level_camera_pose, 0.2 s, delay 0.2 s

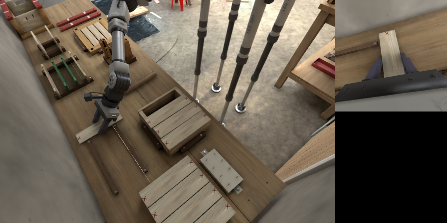R -337 669 375, -56 73 -40, -58 0 82, 53. Base. Camera 686, -6 84 54, 100 7 0
R416667344444573460442500582053 B500500500

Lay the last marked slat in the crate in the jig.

R416663344444573460442500582040
